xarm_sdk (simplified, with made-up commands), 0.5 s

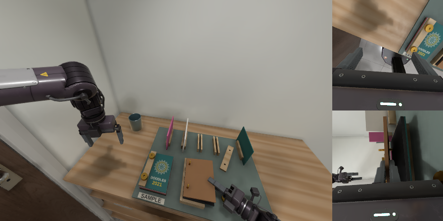R 359 -235 83, 80 58 -14, -6 -16 -99, 7. L 481 198 264, 0 0 -100, 0 -100 0, 110. Base. Camera 141 -11 659, 80 -9 -60, -11 -99 0
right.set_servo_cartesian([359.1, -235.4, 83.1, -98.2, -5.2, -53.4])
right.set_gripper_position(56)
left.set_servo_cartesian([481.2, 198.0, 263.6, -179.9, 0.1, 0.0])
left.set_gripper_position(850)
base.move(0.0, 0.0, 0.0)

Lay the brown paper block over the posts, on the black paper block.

right.set_servo_cartesian([359.5, -234.4, 77.7, -100.3, -6.3, -53.1])
right.set_gripper_position(172)
left.set_servo_cartesian([480.9, 198.0, 263.7, -179.9, 0.1, 0.0])
base.move(-0.2, -0.1, 0.0)
